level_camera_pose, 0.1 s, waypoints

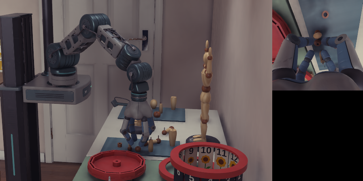R 15 576 1458, -1 100 1, 89 0 45, 35, tips 0 -27 157, 27 0 158, 0 27 158, -27 0 158. Base. Camera 631, 0 25 97, 100 -1 0
R504644614499600501589500545035t500500500i500500500m500500500r500500500 B500500500

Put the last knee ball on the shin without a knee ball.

R504645614500600500589500545034r501500500
